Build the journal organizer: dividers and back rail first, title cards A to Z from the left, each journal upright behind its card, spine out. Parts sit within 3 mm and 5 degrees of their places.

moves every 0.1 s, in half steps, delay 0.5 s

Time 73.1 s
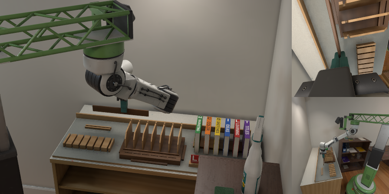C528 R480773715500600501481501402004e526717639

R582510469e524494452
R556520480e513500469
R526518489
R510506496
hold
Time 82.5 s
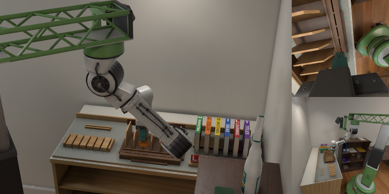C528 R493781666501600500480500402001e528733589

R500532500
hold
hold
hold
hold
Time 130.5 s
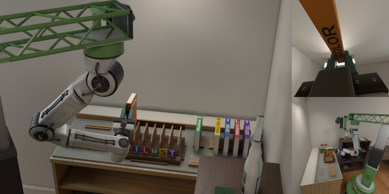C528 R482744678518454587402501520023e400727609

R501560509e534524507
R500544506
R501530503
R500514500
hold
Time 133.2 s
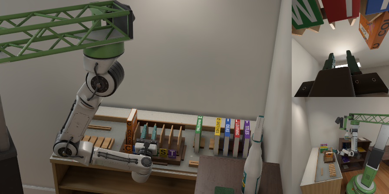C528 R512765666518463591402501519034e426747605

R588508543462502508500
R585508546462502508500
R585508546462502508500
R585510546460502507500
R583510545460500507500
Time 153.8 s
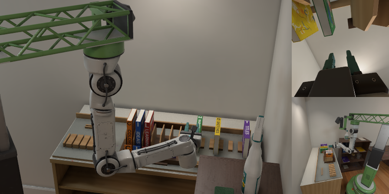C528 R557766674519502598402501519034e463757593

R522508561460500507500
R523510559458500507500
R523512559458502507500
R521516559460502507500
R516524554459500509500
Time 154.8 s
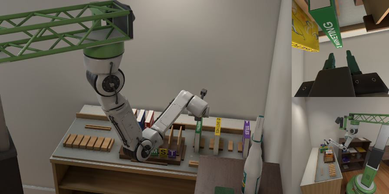C528 R569772707514568571402500519034e496750611

R499514497491500501500
R500504500
hold
hold
hold
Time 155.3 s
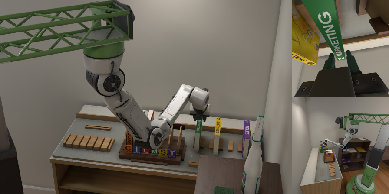C528 R569782709511584553402500520034e504745618

hold
R500500500500500500465
hold
hold
hold
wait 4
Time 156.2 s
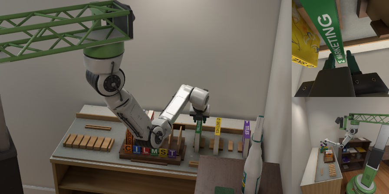C528 R570783710511585552402501519027e505744618

R498474495506500500500
R496448488513500499500
R490426483521500496500
R483420478528500494500
R478418474534500492500
R477418471535500493500
R476420469537500494500
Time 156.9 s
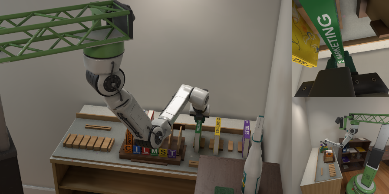C528 R569780709511583554402500519023e503746616

R475422466538500492500
R474426463538500492500
R474430463538500492500
R473434461538500492500
R472438458537500494500
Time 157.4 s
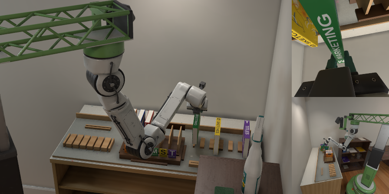C528 R564760702515564575402500520023e492752607

R469448459537498494500
R463458459538498492500
R444470462538500492500
R426480465538500492500
R415492469538500492500
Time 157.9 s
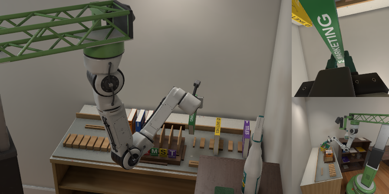C528 R558742693519534592402501520023e476756599

R412500468537500494500e385482474
R407508468539498495500e389476480
R406512470540498493500
R410520471538498492500
R416524472536498491500
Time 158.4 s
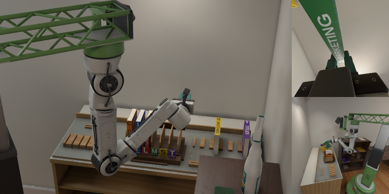C528 R543734683520500598402501520023e453756590

R441536475531500493500
R466540482524500495500
R487528490
R495510496505498498500
hold
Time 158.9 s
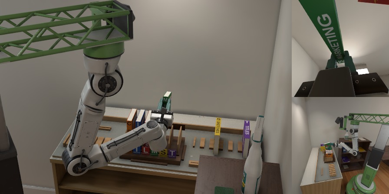C528 R520737675519467592402501520023e428749586

R499498502
hold
hold
R500526500507500499500
R499554497514500497500
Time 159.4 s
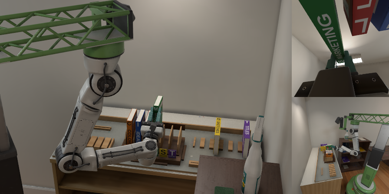C528 R513744671518454587402501520023e427749588

R500570500513500499500
R501570503509500499500
R501566507
R501560509500500500500
R501544507
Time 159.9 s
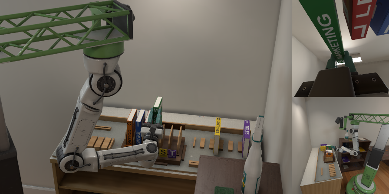C528 R513750671517450585402501520023e429750589

R501530503
R500514500
hold
hold
R500502500500498500511
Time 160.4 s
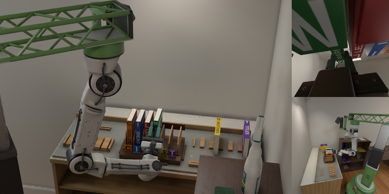C528 R514766673517447583402500520023e437753591

hold
R500502500500500500500
hold
hold
hold
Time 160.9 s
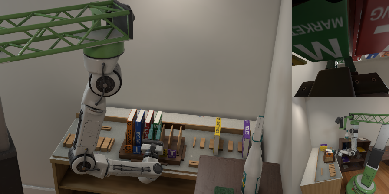C528 R514768673517447583402501520023e438753592

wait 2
R495496474488500502500
R491488455476500505500
R491462464467500506500
R498438488465500507500e437472474
R508430506463500506500e456478475
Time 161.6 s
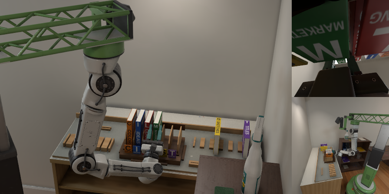C528 R514768673517447583402501520034e439753592

R518438514463500506500e481488479
R538458524465500507500
R557480535464500509500
R571496542462502508500
R577504545463502506500
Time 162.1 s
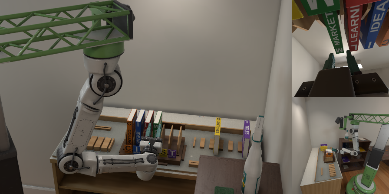C528 R513759667518470594402501519034e424747585

R577508545463502506500
R577508545460500507500
R577508543460500507500
R577506543462502508500
R577508543462502508500
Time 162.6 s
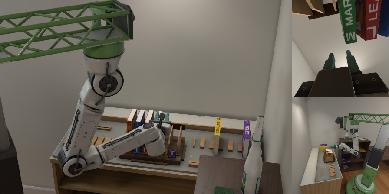C528 R526752675519503598402501519034e437752586

R576506542460502507500
R576506540460500507500
R576504540462500508500
R576504540463500506500
R574504541463500506500
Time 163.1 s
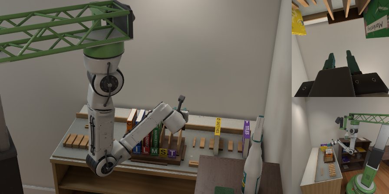C528 R546754687518537591402501519034e466757595

R575504540462500508500
R573504537463500506500
R561502532470500505500
R545500523477500503500
R526498511486502503500
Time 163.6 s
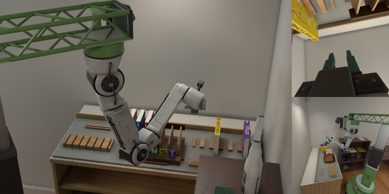C528 R566755698515566573402501519034e498750609

R509498504
hold
hold
B503499500
B509495499
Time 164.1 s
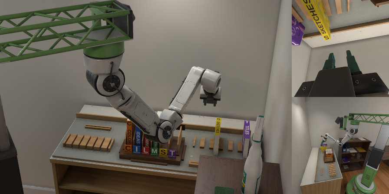C528 R581756705510584554402500519034e515738621

B516492499
B519490498
B517492498
B509496499
hold
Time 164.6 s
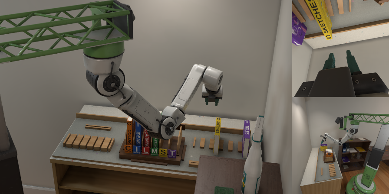C528 R583756706510585552402500520034e518736622

hold
hold
hold
hold
R500534500
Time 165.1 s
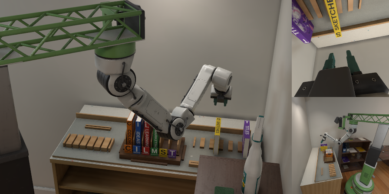C528 R592756705511585552402500520034e526736621

R500570500
R498594499
R500594500
R500590500
R500572500
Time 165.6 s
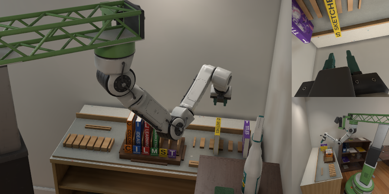C528 R592756705511585552402500520034e526736621

R498542499
hold
R500500500
hold
hold
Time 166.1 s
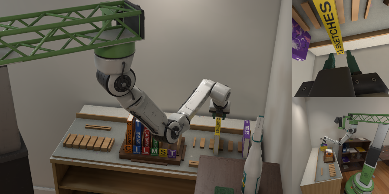C528 R592779705510585552402500520034e521740620

R500498500500500500465
hold
hold
hold
hold
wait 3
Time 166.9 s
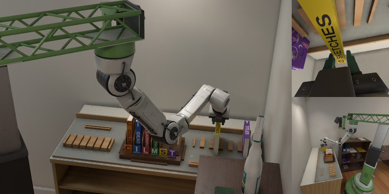C528 R592783705511585552402500520026e521740620

R498474495505500498500
R494448489512500496500
R474426489519500497500
R449420492524498495500e459532463
R434412492528500494500
R427408489533500494500
R424408486535500495500
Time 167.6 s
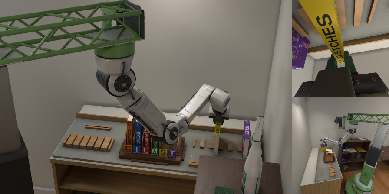C528 R592780704511583554402500520023e519742618

R422410485535498495500
R420410484535498493500
R419412482535500493500
R419424477535500493500
R423440472538500492500
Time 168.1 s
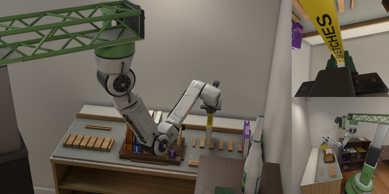C528 R577759702515567572402501520023e504751609

R427460468540498493500
R434476462540498493500
R439486459540500493500
R439492459540500493500
R437498459540500493500
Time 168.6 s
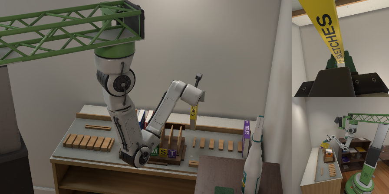C528 R559739697518544588402500520023e488756601

R437504459538500492500
R439510459538500492500
R444516462538498492500e432474472
R457528467533498494500e453482487
R474534474524500495500
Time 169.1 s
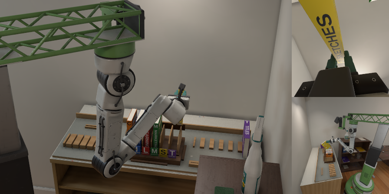C528 R540733687520505598402500520023e455755586

R488524486514500497500
R495508496
hold
hold
hold
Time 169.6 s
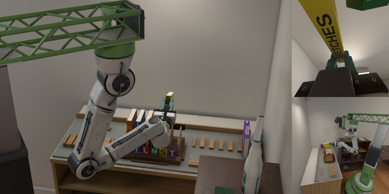C528 R526739677519474595402500520023e439749579

hold
R500532496508500497500
R499566491517500496500
R498582484523500497500
R497578481524498495500
R497574481524500495500
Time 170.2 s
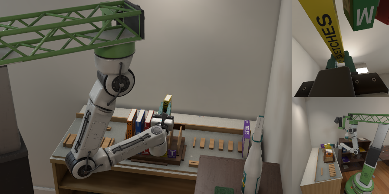C528 R525741676519470594402500520023e439749579

R497566481521500496500
R496550488514500497500
R500532496
hold
R499502502
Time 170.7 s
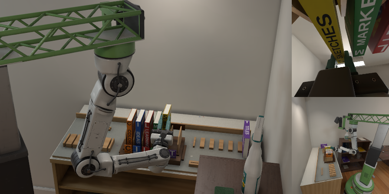C528 R524760672517453587402501520023e445752585

hold
hold
hold
R500500500499500502511
hold
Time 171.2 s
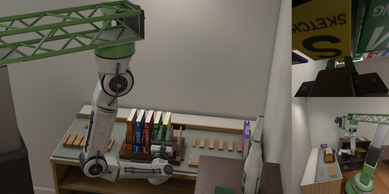C528 R524768671517448584402501520023e450754587

hold
hold
hold
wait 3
R495496474494500500500
R497490451487500501500
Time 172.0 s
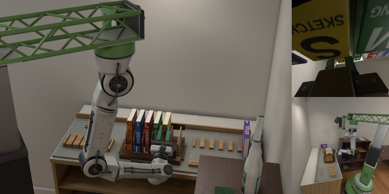C528 R524768671517448584402500520034e449753587

R533488453481500503500
R577488471479500504500
R604488485477500503500
R609488489476500505500
R605494502472500506500
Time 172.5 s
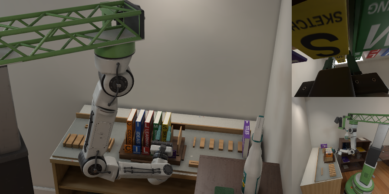C528 R523767667517450585402501520034e445752585

R600500520466500508500
R597504534465502507500
R593506541462502508500
R592508545462500508500
R592508545460500507500
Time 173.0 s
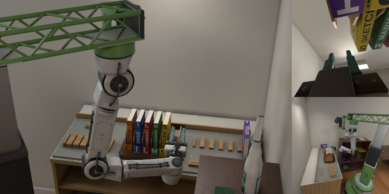C528 R545765661518469593402501520034e457755585

R592510545460502507500
R591508542460502507500
R589508541462500508500
R592510540462500508500
R592510538460502507500
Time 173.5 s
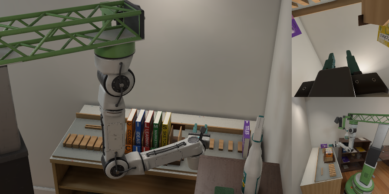C528 R570766670519502598402500519034e478757592

R590508539461502505500
R590506539461500505500
R591508538460500507500
R590508539460502507500
R583510539463502506500
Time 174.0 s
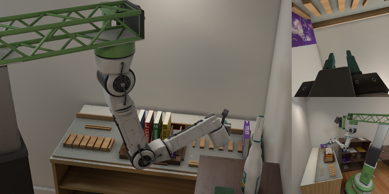C528 R594768681518536592402500519034e504752604

R565520542465500507500
R544532544467500506500e575400555
R523546529470500505500e554412546
R508562508472500504500e538420544
R499554497481502503500e522442535
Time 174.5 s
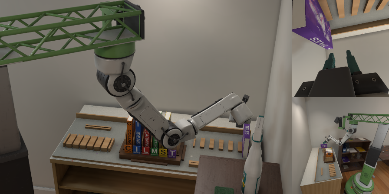C528 R617770692515566574402500519034e531733620

R500526496491502501500e510472517
Re502496505
hold
hold
R498500499500500500465
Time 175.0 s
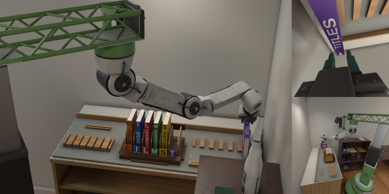C528 R625781699510584554402500519034e545710632

hold
R500500500
hold
hold
hold
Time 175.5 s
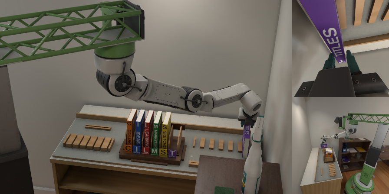C528 R625783698510585552402500520034e545710633

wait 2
R499474497505500498500
R494450493512500498500
R473442493514500497500e451584467
R449448498514498497500e436582482
R430452501514500497500e424582484
